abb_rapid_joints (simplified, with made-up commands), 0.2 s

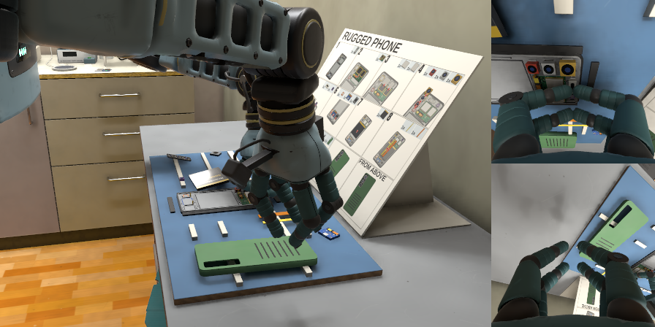R joints 114 73 -123 118 -91 67 103, 447 -291 116, 17 10 -98, -50 87 0, 12, tips 18 -14 131, 19 14 131, -19 14 131, -19 -14 131. L joints 65 16 -80 78 -107 74 60, 493 -20 13, 1 -25 -97, 100 2 1, 0, tips 19 7 108, 19 -9 107, -19 -6 108, -19 6 108. Torso joints 758. Base. Camera 264 -749 384, 23 90 -36, 97 -24 2
T_ROB_R: MoveAbsJ [114.2,73.0,-123.1,117.6,-91.1,67.1,103.2], v10, fine, tool0;
T_ROB_R: g_MoveTo 11.8;
T_ROB_R: Set_thumb [18.5,-13.9,131.3];
T_ROB_R: Set_index [18.6,14.1,131.1];
T_ROB_R: Set_middle [-18.6,14.0,130.9];
T_ROB_R: Set_ring [-18.6,-14.1,131.1];
T_ROB_L: MoveAbsJ [64.6,16.2,-80.1,77.7,-107.4,74.2,60.2], v10, fine, tool0;
T_ROB_L: g_MoveTo 0.0;
T_ROB_L: Set_thumb [18.6,7.0,107.5];
T_ROB_L: Set_index [18.6,-8.9,107.3];
T_ROB_L: Set_middle [-18.6,-6.3,108.0];
T_ROB_L: Set_ring [-18.6,6.3,108.1];
Set_torso [757.7];
Set_base [0.0,0.0,0.0];

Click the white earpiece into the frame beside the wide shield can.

T_ROB_R: MoveAbsJ [114.2,72.7,-123.0,117.3,-90.8,67.2,103.1], v10, fine, tool0;
T_ROB_R: g_MoveTo 11.5;
T_ROB_R: Set_thumb [18.4,-13.2,131.7];
T_ROB_R: Set_index [18.6,13.4,131.0];
T_ROB_R: Set_middle [-18.6,13.9,131.0];
T_ROB_R: Set_ring [-18.6,-14.0,131.2];
T_ROB_L: MoveAbsJ [63.5,16.2,-80.4,76.7,-107.5,72.9,59.1], v30, fine, tool0;
T_ROB_L: Set_thumb [18.6,4.1,107.5];
T_ROB_L: Set_index [18.6,-4.3,106.8];
T_ROB_L: Set_middle [-18.6,-4.2,106.6];
T_ROB_L: Set_ring [-18.6,4.1,106.7];
Set_torso [756.7];
Set_base [-0.1,0.1,0.0];
